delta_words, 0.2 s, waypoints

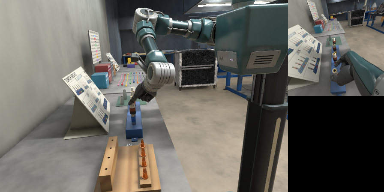R -58 225 693, -65 73 20, 30 0 95, 16, tips 15 25 124, 15 68 126, 7 44 70, -10 41 63, -22 40 56. Base. Camera 1180, -2 29 96, 100 5 0

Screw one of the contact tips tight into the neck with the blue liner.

R right 5 up 17 near 16 ccw 9 tipright 4 open 1t500500500i500501500m499500501r500499502l500500502 B500500500
